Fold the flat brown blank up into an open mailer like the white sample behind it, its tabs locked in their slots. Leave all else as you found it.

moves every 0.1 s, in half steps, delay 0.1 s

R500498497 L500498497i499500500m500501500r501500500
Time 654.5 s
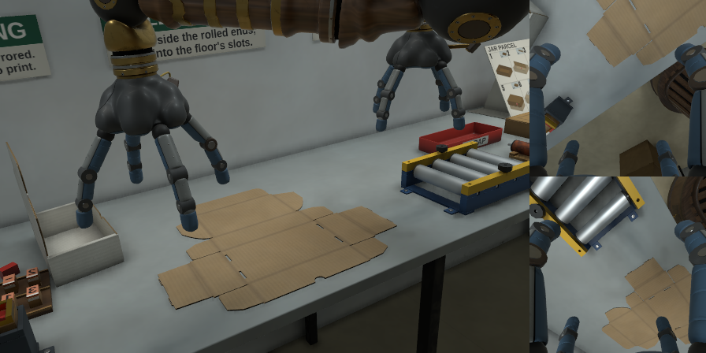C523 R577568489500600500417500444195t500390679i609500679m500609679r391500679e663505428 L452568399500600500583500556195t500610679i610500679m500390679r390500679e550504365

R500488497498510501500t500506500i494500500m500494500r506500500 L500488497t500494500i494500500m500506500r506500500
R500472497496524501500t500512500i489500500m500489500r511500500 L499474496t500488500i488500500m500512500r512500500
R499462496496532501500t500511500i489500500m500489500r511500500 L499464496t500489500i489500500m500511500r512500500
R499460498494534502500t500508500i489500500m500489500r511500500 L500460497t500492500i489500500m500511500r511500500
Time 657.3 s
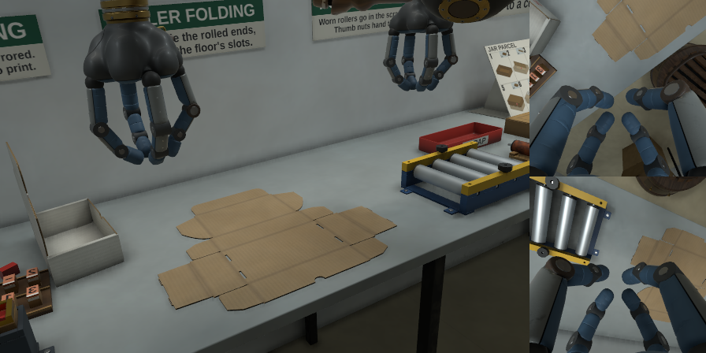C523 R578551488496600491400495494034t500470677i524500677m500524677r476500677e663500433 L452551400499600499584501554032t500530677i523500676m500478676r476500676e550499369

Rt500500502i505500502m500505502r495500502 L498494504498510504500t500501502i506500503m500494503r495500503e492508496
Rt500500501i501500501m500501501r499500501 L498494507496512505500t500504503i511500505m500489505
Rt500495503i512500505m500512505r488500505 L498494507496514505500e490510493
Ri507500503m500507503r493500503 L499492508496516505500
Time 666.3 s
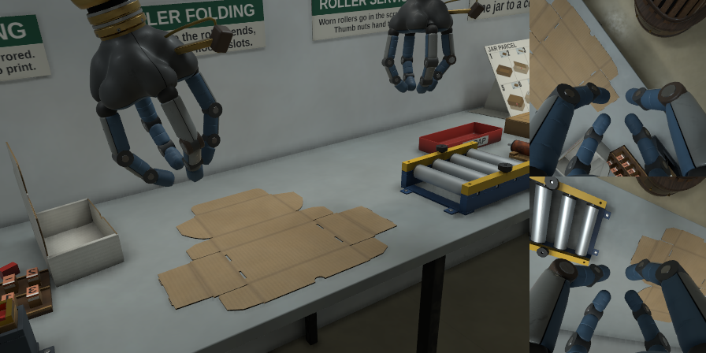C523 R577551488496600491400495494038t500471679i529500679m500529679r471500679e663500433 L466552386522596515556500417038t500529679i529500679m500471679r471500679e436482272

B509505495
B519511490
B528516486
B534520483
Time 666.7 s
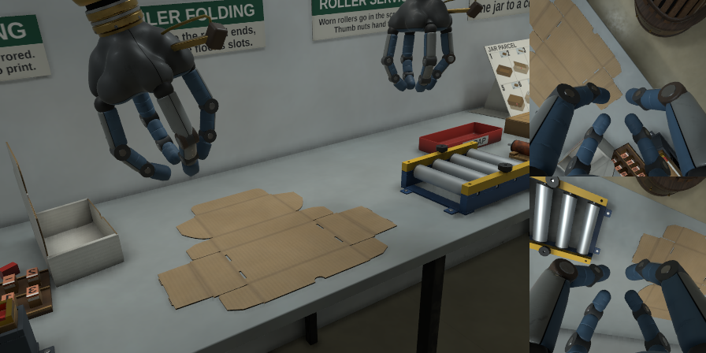C523 R577551491495600492400495496038t500471679i529500679m500529679r471500679e661500434 L464551391521597515554501416038t500529679i529500679m500471679r471500679e431482276

B538522481
B538522480
B534520482
B527516485
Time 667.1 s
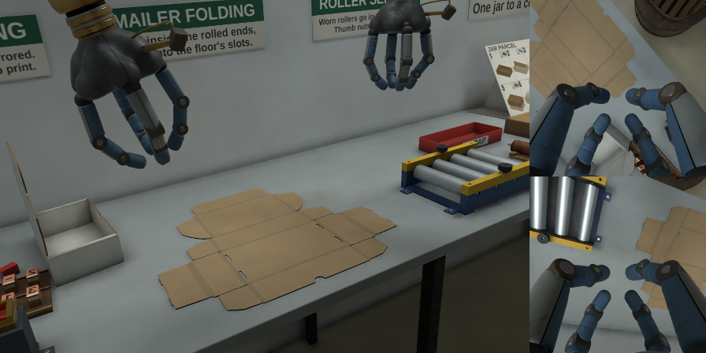C523 R569552501495600492400496502038t500471679i529500679m500529679r471500679e652500438 L450552408523596513549500413038t500529679i529500679m500471679r471500679e413482294

B519511490
B509505495
hold
hold
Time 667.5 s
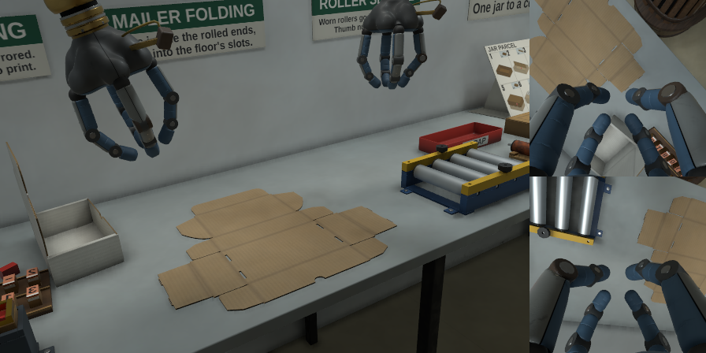C523 R567551505495600492400495505038t500471679i529500679m500529679r471500679e647500440 L446552415523596512547500412038t500529679i529500679m500471679r471500679e404481304

hold
hold
hold
hold
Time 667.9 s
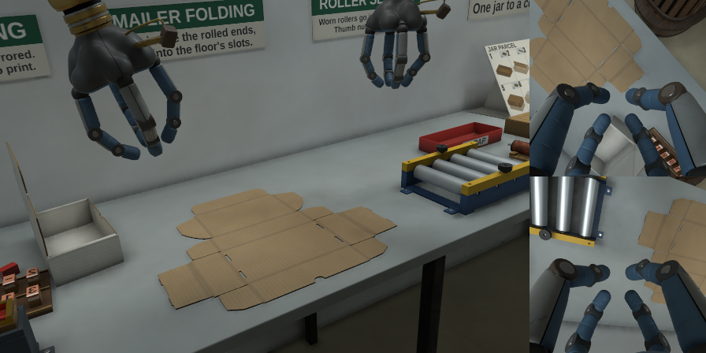C523 R568551504495600492400495505038t500471679i529500679m500529679r471500679e647500440 L447551414523597513547500412038t500529679i529500679m500471679r471500679e404482304

hold
hold
hold
hold
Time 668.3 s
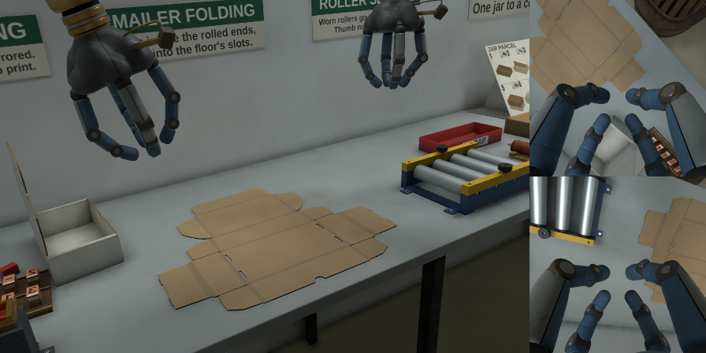C523 R568551505495600492400495505038t500471679i529500679m500529679r471500679e647500441 L447552415523596513547500412038t500529679i529500679m500471679r471500679e404482304

R502506499e494504505 L502506499e500506507
R500520500e494518505 L500520500e500520507
R499534498e495532504 L500534500e502536506
R500544497e495540504 L500544497e504544505
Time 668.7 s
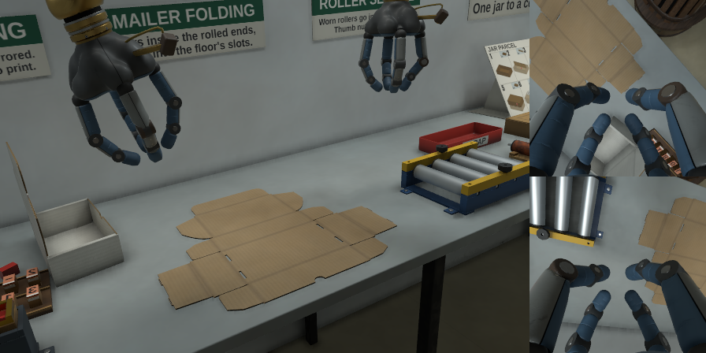C523 R568555505495600492400495505038t500471679i529500679m500529679r471500679e647502440 L447555415523596513547500412038t500529679i529500679m500471679r471500679e404483304

R500548497e496542501 L500548497e504546505
R502542499e495538504 L500544497e502542506
R502536499e496536505 L502538496e499538506
R502534499e496536505 L502534499e499538506
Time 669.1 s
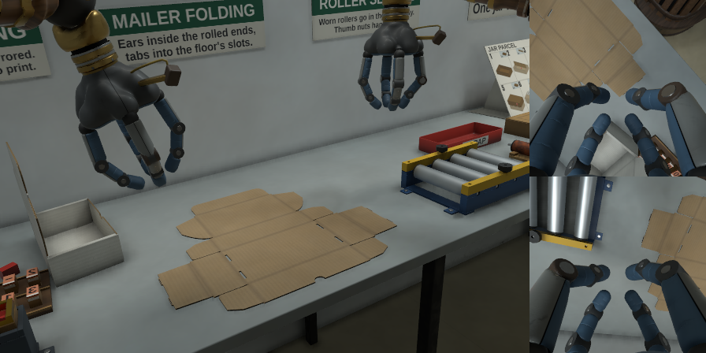C523 R568566505495600492400495505038t500471679i529500679m500529679r471500679e647514440 L447566415523596513547500412038t500529679i529500679m500471679r471500679e405495304

R500526497e498534507 L502526499e498536507
R500512497e498520507 L502512499e498522507
hold
L500498497
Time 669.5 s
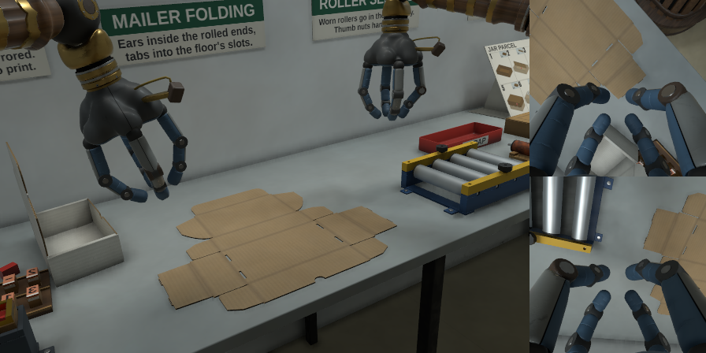C523 R568570505495600492400495505038t500471679i529500679m500529679r471500679e647519441 L447570415523596513547500412038t500529679i529500679m500471679r471500679e404500304

hold
hold
R480518490498514504500e496496505 L502518513500500497500
R460536479495528506500t500499500i501500500m500501500r499500500e490506500 L503536528502500496500i501500500m500499500
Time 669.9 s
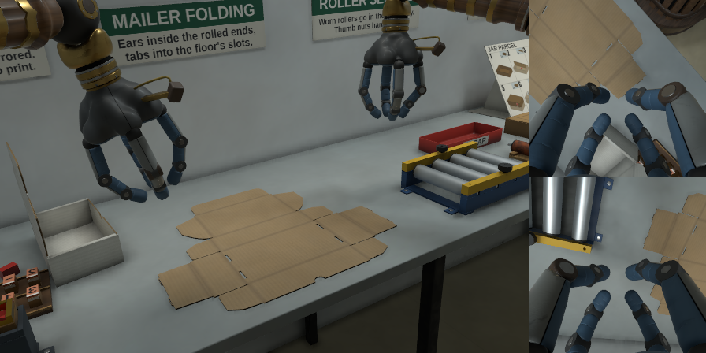C523 R567570504494600492400495506038t500471679i529500679m500529679r471500679e647518441 L447570415523596513547500412038t500529679i529500679m500471679r471500679e404500304

R454544477493534508500e477524489 L502544533504500495500
R454544477491534509500 L501542532504500495500
R455542479491534509500 L502542530504500495500
R455542479491532509500i501500500m500501500r499500500 L502540530504498495500t500501500i501500500r499500500
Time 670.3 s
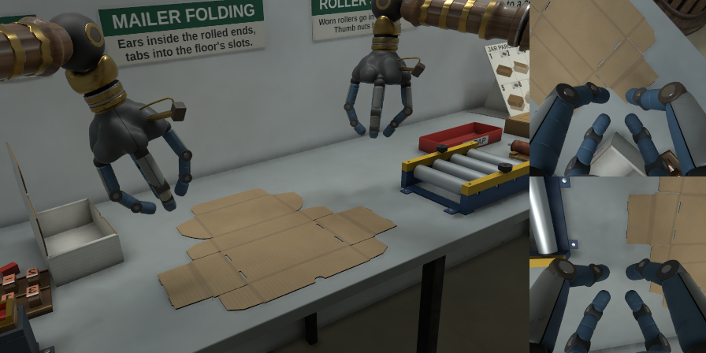C523 R555581499485598488407491535040t500470679i529500679m500529679r471500679e642525437 L447582424528595515547500412039t500529679i530500679m500470679r471500679e408506311

R455542479491532509500 L501540532504498495500
R457542479490532507500 L504542532504500495500r499500500
R456542480490532507500 L502542530505500496500e515516531
R455540483490532507500t500499500 L504540532505500496500t500501500m500499500r499500500
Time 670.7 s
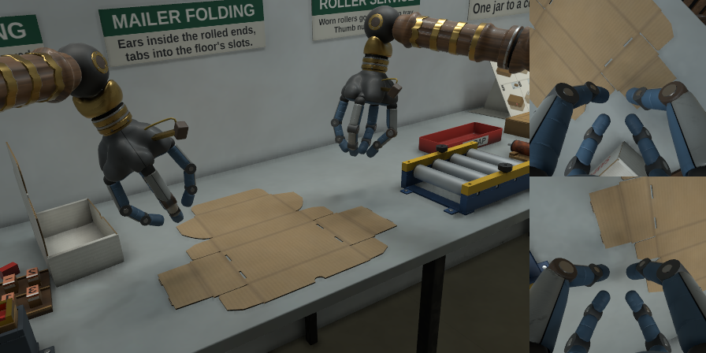C523 R546590495478596485417490555040t500470679i530500679m500530679r470500679e637531433 L447590430532593516547499412040t500530679i530500679m500470679r470500679e411511315

R457540482488532507500 L501540532504500495500
R456542480488532507500 L502542530504500495500
R457542482488532507500 L502542530504498495500
R458540483488532507500t500499500i501500500m500501500r499500500e473514490 L502540533505498496500i501500500m500499500r499500500
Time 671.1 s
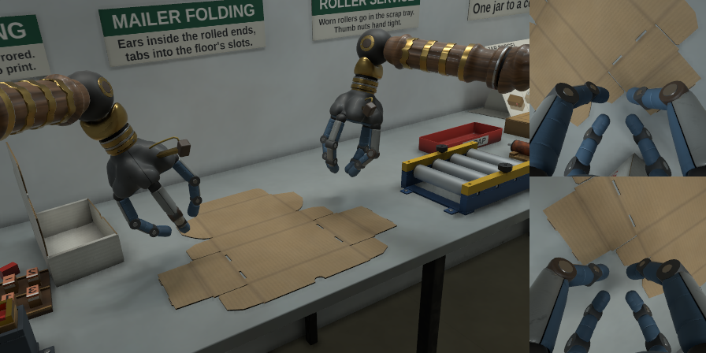C523 R534600490468593481436494577041t500469679i530500679m500530679r470500679e628538427 L447601439536591519547499412042t500531679i530500679m500469679r469500679e416516323

R459540485485530506500 L504540532505500496500
R462538485486528505500 L503538528502500496500
R477524489492518503500 L502522516
L501506504503498500500
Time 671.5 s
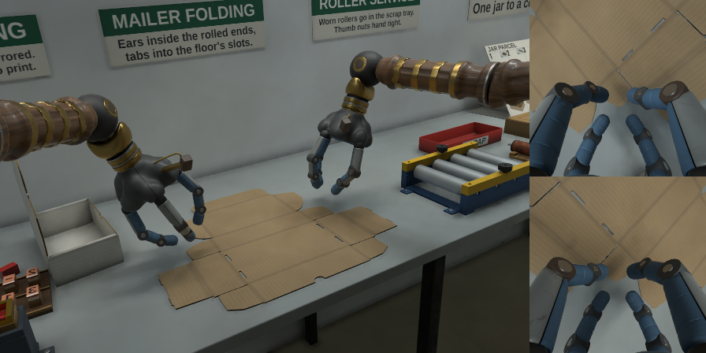C523 R527608488462590479452500588043t500469679i531500679m500531679r469500679e624540425 L447608445539590520547499412042t500531679i531500679m500469679r469500679e420518328

hold
L502496496
hold
hold
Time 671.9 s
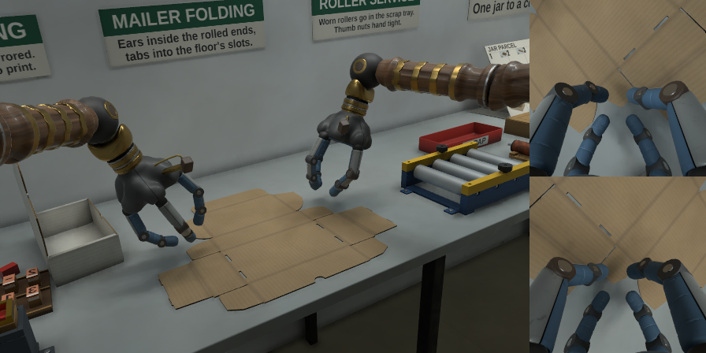C523 R526608487462590479453500588043t500469679i531500679m500531679r469500679e623541424 L447608445539590521548500412042t500531679i531500679m500469679r469500679e420519328

R500500500 L501498502
R501500502
hold
L502498499
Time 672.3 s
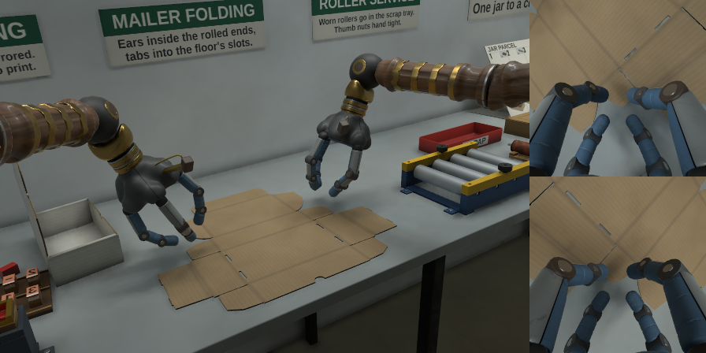C523 R526608488462590479453500588043t500469679i531500679m500531679r469500679e623541424 L447608445539590521548500412042t500531679i531500679m500469679r469500679e420519329

hold
hold
R500524497 L507524500e507502517
R498548494 L511548502
R497546492 L512546503
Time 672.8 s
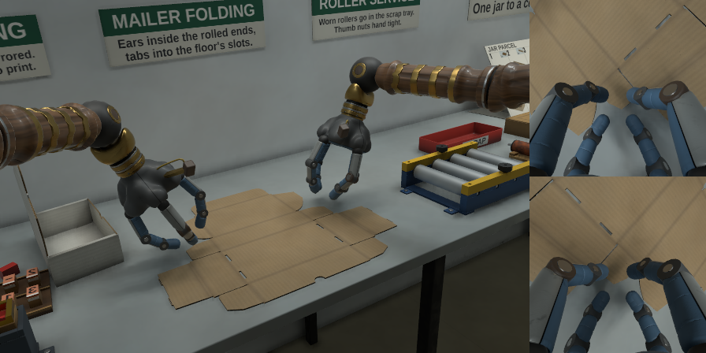C523 R526612488462590479453500588043t500469679i531500679m500531679r469500679e623541424 L448612446539590521548500412042t500531679i531500679m500469679r469500679e421519330

R496530495 L508530501
R499514496 L504512499
hold
R500500497r497500501 L502500499
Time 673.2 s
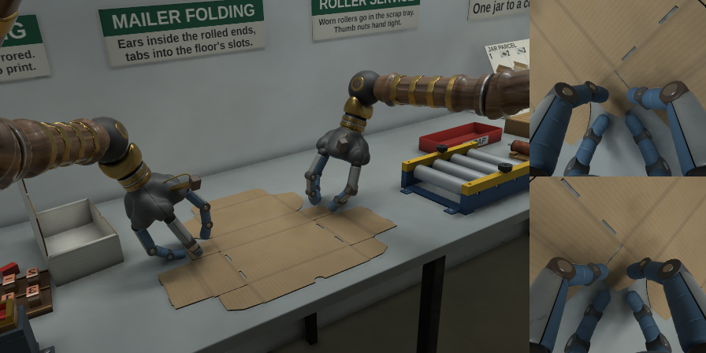C523 R526618487462590479453500588043t500468679i531500679m500531679r471501678e621541423 L449618446539590521548500412042t500531679i531500679m500469679r470500678e424522332

Rr497499501 L502500499r498500501
L502500499r497500501
R500504497r496499502 L502502499
R500506497r495499502 L502506499
Lr496500502
